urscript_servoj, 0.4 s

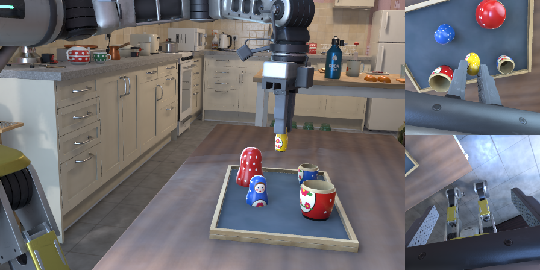R joints 131 32 -101 98 -54 97 -115, 387 -113 1148, 0 0 -100, 0 -100 0, 110. L joints 106 59 -110 93 -82 84 26, 467 334 942, 0 0 -100, 9 100 0, 17. Torso joints 386. Base. Camera 714 -420 1104, -47 85 -23, 87 49 3
servoj([2.2932, 0.5583, -1.7639, 1.7052, -0.9432, 1.6932, -2.0158]) # right
rq_move(0) # right
servoj([1.8506, 1.0337, -1.9169, 1.6178, -1.4278, 1.4622, 0.4603]) # left
rq_move(216) # left
set_torso([0.386])
set_base([0.000, 0.000, 0.0000])

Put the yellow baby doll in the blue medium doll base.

servoj([1.7490, 1.0399, -1.8952, 1.3502, -1.4425, 1.4241, -0.3406]) # left
rq_move(254) # left
